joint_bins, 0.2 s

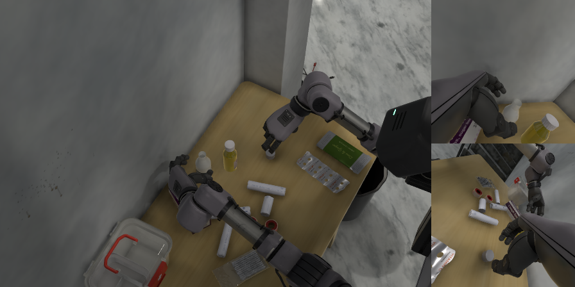R joints 21 23 105 55 -93 -58, 541 -291 83, 23 -3 -97, 34 94 5, 42, tips 15 18 124, 23 75 126, 5 75 125, -11 40 66, -27 37 59. L joints 47 -20 55 29 -56 18, 704 -98 126, -6 -81 -58, -100 8 0, 65, tips 15 -7 124, 24 -86 125, 5 -88 125, -11 -40 66, -27 -37 60. Torso joints 359. Base. Camera 231 619 1600, 26 -46 -85, -90 -44 -4

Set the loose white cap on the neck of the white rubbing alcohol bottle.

142 120 99 124 115 125 89 128 132 128 128 126 128 128 126 128 128 128 127 128 128 128 133 126 106 133 147 122 161 128 125 128 128 130 128 128 129 128 128 128 128 128 128 128 128 128 128 128
